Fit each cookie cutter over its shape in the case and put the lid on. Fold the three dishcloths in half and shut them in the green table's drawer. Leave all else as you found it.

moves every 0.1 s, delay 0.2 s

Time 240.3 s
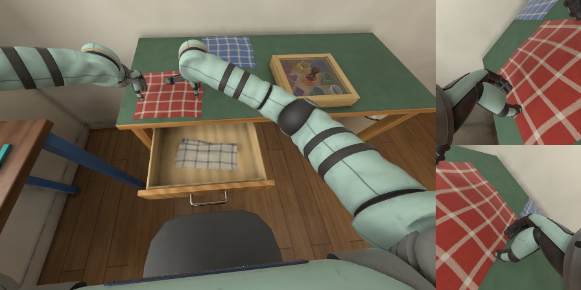C563 R485603359501600499494501600036t513515604i518563605m504564605e551568298 L436603357500600499507499400036t513485604i518436606m504436605e395528278 E495550

R497503506 L500504509
R498502504 L500502506
hold
hold
hold
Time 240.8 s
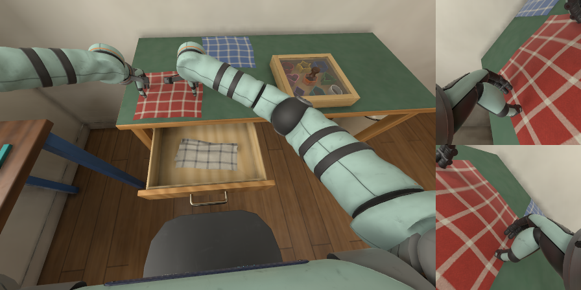C563 R483605362500600499494501600036t513515604i518563605m504564605e548567298 L436605361500600500507500400036t513485604i518436606m504436605e398531281 E495550

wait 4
R502498499 L502497499
hold
hold
hold
R501499498 L501499499
R501500498 L501501499
R501501499 L501502499
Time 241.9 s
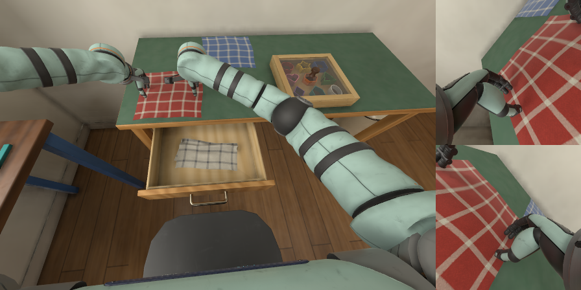C563 R484605362500600499494501600036t513515604i518563605m504564605e548567298 L436605361500600500507500400036t513485604i518436606m504436605e398531281 E495550

R501501499501500500500 L502501499
R501501499 L502500499
hold
L501499498
hold
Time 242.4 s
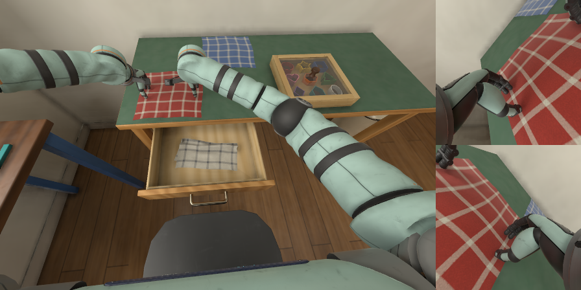C563 R484607362500600500494500600036t513515604i518563605m504564605e548568298 L436607361500600500507500400036t513485604i518436606m504436605e398532281 E495550

hold
hold
R502500499 L501499499
R502501499 L501500499
R501501499 L501500499
R501501498
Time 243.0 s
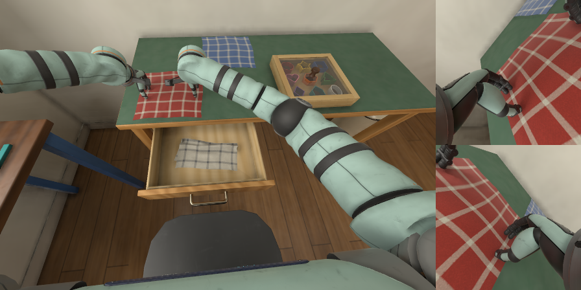C563 R484607363500600500494500600036t513515604i518563605m504564605e548568298 L436607361500600500507500400036t513485604i518436606m504436605e398532281 E495550

R501501498 L501499499
Rt500503500i500498500m500499500 L501500499t500498500i500503500m500501500
Rt501513498i500492499m500496499 L501500499t501491499i500507499m500503500
Rt502522495i499486497m500492498 L501501499t500497500i500503500m500501500
Rt502524493i499484496m500491498 Lt501490498i500509498m500504499
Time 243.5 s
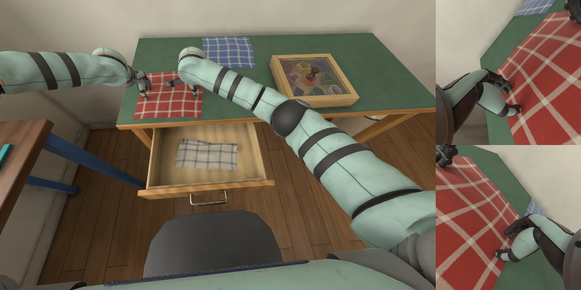C563 R484608363500600500494500600033t513517604i518562605m504563605e548568298 L436608361500600500507500400033t513482604i518437606m504437605e398533282 E495550

Rt501512496i500489497m500494499 Lt501488497i500511498m500506499
Rt499483504i501510502m500504502 Lt500492498i500508498m500505499
R501498499t498477506i501515504m500506503 L501498499500500500500t500499500i500504500m500503500
Ri500512503m500507503 Lt499501501i500501500m500503500
Rt499489501i500508501m500506502 Li500501500m500503500
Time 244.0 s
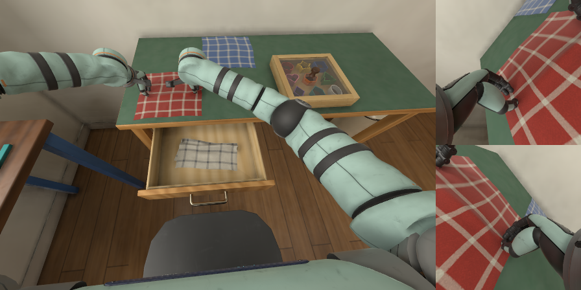C563 R484608363500600500494500600021t513524603i518557604m504559605e548568298 L436608361500600500507500400015t514471602i518447604m503442604e398533282 E495550

Lt500499500i500502500
Rt500495500i500504500 Lt500498500i500502500m500502500
Rm500505501 Lt500506501i500496501m500499501
Lt499511502i500490501m500494501
Ri500501500
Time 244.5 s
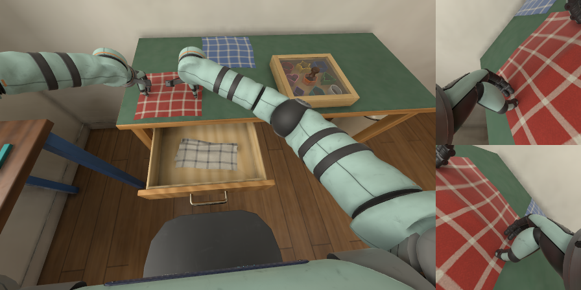C563 R484608363500600500494500600034t513515604i518564605m504561605e548568298 L436608361500600500507500400013t513471603i518448604m504445604e398533282 E495550

Rt500499500 Lm500494500
Ri500500501 Lt500504500m500496500
Lm500497500
Rt500500501i500499501 Lt501505500i500498500
Rt500501500
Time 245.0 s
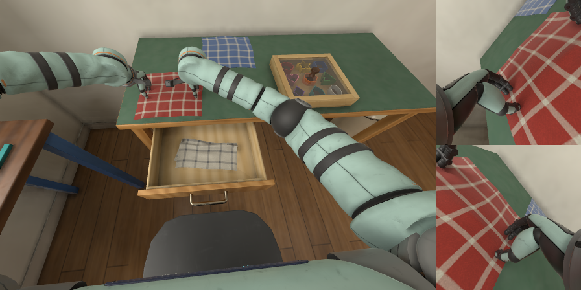C563 R484608363500600500494500600036t512515604i518564606m504563606e548568298 L436608361500600500507500400032t512482604i518438605m503437605e398533282 E495550

Rt500502500i501499499m499503500 Lt500504500i500499500
Rt500503500i501499499m499502500
Rt500502500i501498499 Lt500502500
Rm500501500 Lt500501500
Rm500500501 Lt500499500
Rt501503499i499500500m500499500 Lt500498500m500499501
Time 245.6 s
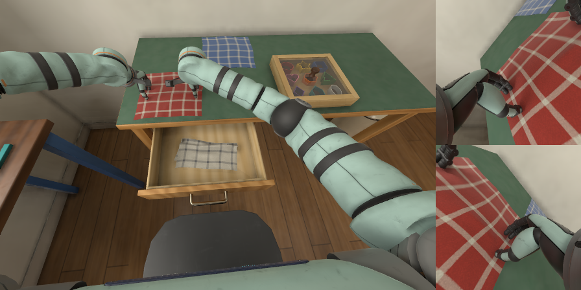C563 R484608363500600500494500600035t512515605i519562605m503564606e548568298 L436608361500600500507500400037t513486604i518437605m503437605e398533282 E495550

hold
Rm500499500 L501500499
hold
Rm500498500 L501501499
R501501499
Rt500499500
Rm501497500 L501502499
Rt500499501 Lt500499500
hold
Rt499499501m500496500
R501502499 Lm500498500
Rt499498500
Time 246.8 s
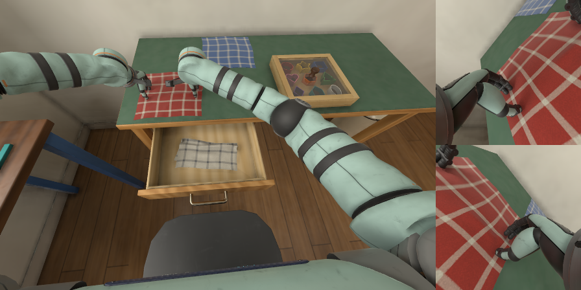C563 R483608363500600500494500600030t513518605i518562605m504561605e548568298 L436608362500600501507501400036t513485604i518437605m503437605e398533282 E495550

R502501499t499497500 L501501499t500499500
hold
Lt500499500
Rm500499500 Lm500499501
hold
Rt499496500 Li501500500
Rt499496501
Rm499500500 L501502499
Lt500498500
Lm500498501
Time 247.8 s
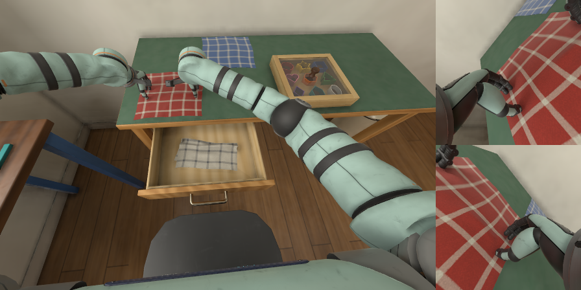C563 R484608363500600500494500600031t513518605i518562605m503561605e548568298 L436608361500600501507501400035t513485604i518437605m503437605e398533282 E495550

hold
Li499500501
Rt499495500
Rt499500500i500498500m501498500 Lt500497500i500502500m500501500
R501502499t500505499 L500502499t501492499i500506499m500503500
Rt501513497i500493499m500496499 Lt501485497i500510498m500506499
R501501499t501521494i500489497m500493498 Lt501483496i499511497
Rt502522493i500487496m500491497 Lt501487497i499508498m500508499
Rt501515495i500489497m500491498 L501501498t499509502i500495501m500503500
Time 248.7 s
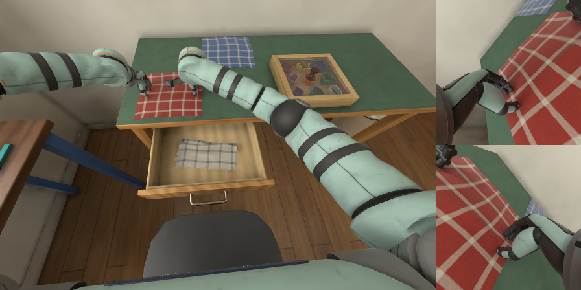C563 R484608363500600500494500600015t514529602i518555604m503559605e548568298 L436608362500600501507501400017t513472602i518446604m503438605e398533282 E495550

Rt501509497i500493498m500493499 Lt499510503i501494502m500500501
R501500498t500505499i499495499 Lt499509503m500504501
Rt500501501i499497500m500499501 Lt500502501m500501500
R501501499t499498501i500498500 L500503498t501494499i500503499m500503499
Rt499496502i500499501m500500501 Lt501489497i499507498m500505498
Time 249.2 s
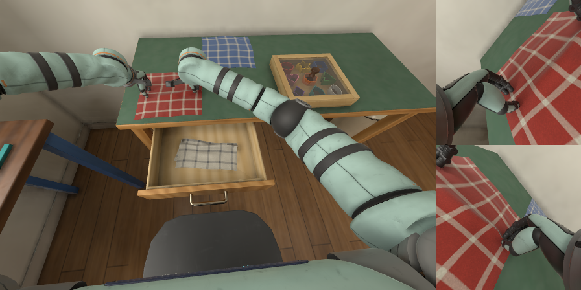C563 R484608363500600500494500600000t514539600i517550603m503550603e548568298 L436608362500600501507501400025t513477605i518443605m503439606e398533282 E495550

R501502499t499495502i500500501 Lt501491498i499505499m500504499
Rt499494502i500501501m500501501
Rt499495502 Lt500496499i500499500
Lt500495499i500500501
R501503499t500496501i500502501m500501501 Lt501490497i500504499m500503500
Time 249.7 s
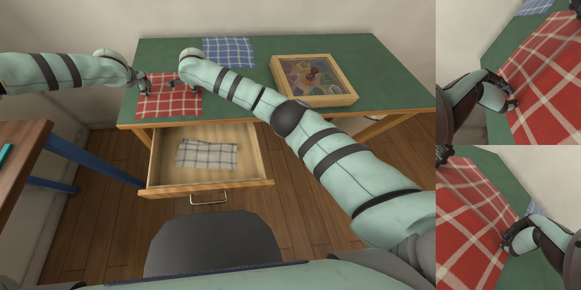C563 R484608363500600501494499600005t513533603i517550604m503550604e548569299 L436608361500600500507500400016t513473604i517448604m503442604e398533282 E495550

Rt500494501i500503501m500503501 Lt501485495i500507498m500505499
Rt500493501m500504501 Lt501488496
Ri500502501m500502501 Lt501493498i500504499m500504500
R501502499t500494502 Lt501494498i500505499m501505500
Rt500497501i501501501m500500501 L501502498t499511504i500495502m500497501
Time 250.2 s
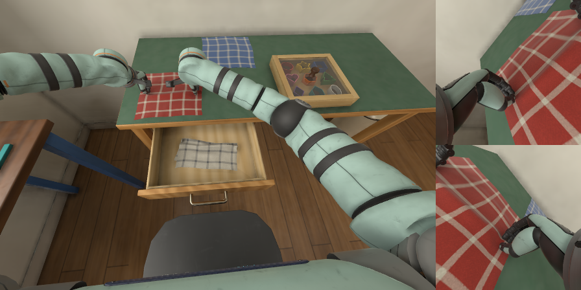C563 R484608363500600501494499600008t513530603i517550604m503551604e548569298 L436608362500600501507501400000t514461600i517453603m503444604e398534282 E495550

R501502499t501506499i500497500m500499500 Lt499507503i500496502m500499501
Rt502516494i500491496m500495498 Lt500497500i500502500m500503500
Rt502520491i499487494m500493497 Lt500506502i501497502m500503502
Rt501513495i499490496m500495498 Lm500503501
Rt501509497i500492498m500498500 Lt500499500i501500500m500500501
Rt501511496i500491497m500498500 Lt501489496i499506498m500503499
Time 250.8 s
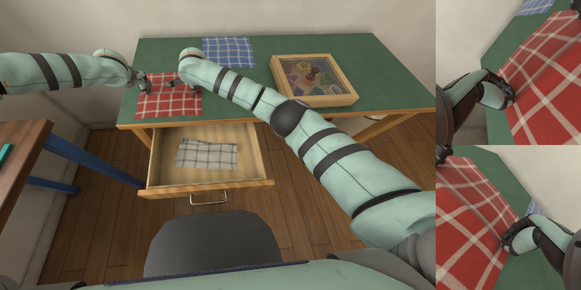C563 R483608363500600501494499600000t513536602i517548604m503547603e548568298 L436608362500600501507501400006t513467603i518452604m503445605e398533282 E495550

Rt502513495i500488496m500496499 Lt502481493i499511496m500506498
Rt502516493i500487495m501495498 Lt502481490i499512494m501507497
Rt502519491i499485494m501494497 L501502498t503482490i499513493m501508497
Rt502518491i499485494 Lt504483490i499514493m500505498
R501499500 L500499500500500500500t501512505i501495502m500499503
